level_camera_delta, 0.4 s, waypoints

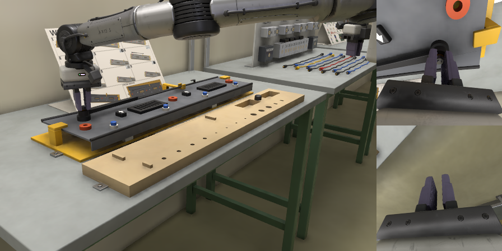R 635 190 1364, 0 100 0, 89 0 45, 13. L -278 276 909, 0 100 0, -90 0 -44, 12. Base. Camera 344, 1 34 94, 100 -2 0

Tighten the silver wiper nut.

R500500500 L500500501500597500488
